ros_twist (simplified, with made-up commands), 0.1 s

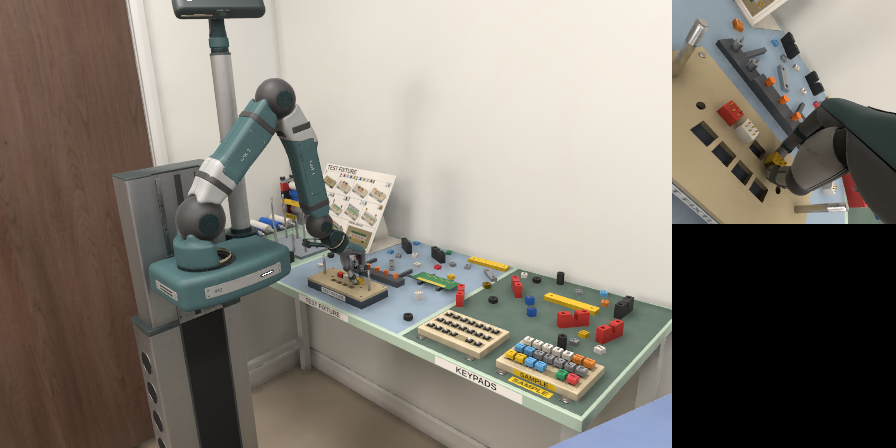R 112 448 907, 16 7 -99, -7 100 6, 3, tips 14 34 124, 16 58 125, 7 45 63. Base. Camera 1138 -514 1518, -72 62 -30, 67 74 -6

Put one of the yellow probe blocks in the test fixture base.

twist: {linear: {x: 0.000, y: 0.000, z: 0.000}, angular: {x: 0.00, y: 0.00, z: 0.00}}
gripper: {position: 0.005}
thumb: {thumb_x: 0.000, thumb_y: -0.011, thumb_z: 0.000}
index: {index_x: 0.000, index_y: 0.033, index_z: 0.002}
middle: {middle_x: 0.000, middle_y: 0.000, middle_z: 0.000}
cmd_vel: {linear: {x: 0.000, y: 0.000}, angular: {z: 0.00}}
